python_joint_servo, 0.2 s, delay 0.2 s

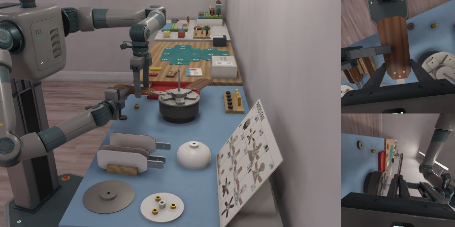R joints 31 36 -53 113 -58 36 -162, 472 53 208, -3 100 0, 0 0 100, 6. L joints 91 28 -92 113 -89 88 -93, 530 80 208, -1 0 -100, -3 100 0, 84. Torso joints 714. Base. Camera 1147 -1209 771, -32 85 -43, 94 35 -1
right.servo_j([0.543, 0.633, -0.925, 1.974, -1.011, 0.631, -2.824])
right.gripper.move(0.006)
left.servo_j([1.595, 0.493, -1.603, 1.970, -1.557, 1.539, -1.631])
left.gripper.move(0.084)
torso.move(0.714)
base.move(0.000, 0.000, 0.000)

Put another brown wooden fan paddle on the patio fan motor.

right.servo_j([0.534, 0.646, -0.911, 1.977, -0.997, 0.643, -2.833])
right.gripper.move(0.028)
left.servo_j([1.595, 0.493, -1.603, 1.969, -1.556, 1.540, -1.632])
left.gripper.move(0.074)
